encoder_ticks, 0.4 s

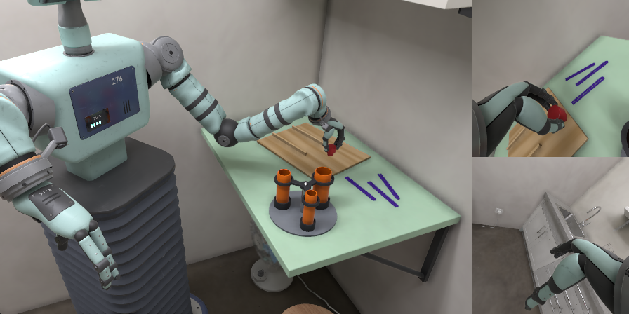R joints 49 94 -23 120 109 -91 71, 444 -343 358, 0 0 -100, 100 0 0, 81, tips 13 -10 103, 18 89 104, 3 90 105. L joints 32 18 21 95 23 -123 82, 506 462 142, 1 1 -100, -45 -89 -1, 24, tips 13 -20 105, 21 -56 105, 5 -57 105. Torso joints 309. Base. Camera 790 -504 721, -47 70 -54, 84 55 -1
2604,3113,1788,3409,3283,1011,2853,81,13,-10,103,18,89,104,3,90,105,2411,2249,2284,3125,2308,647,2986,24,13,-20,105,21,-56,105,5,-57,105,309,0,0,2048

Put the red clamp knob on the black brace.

2602,3114,1789,3409,3283,1013,2853,81,13,-10,103,18,89,104,3,90,105,2524,2072,2310,3128,2128,463,3190,9,14,-35,101,19,-48,103,5,-50,103,309,0,0,2048
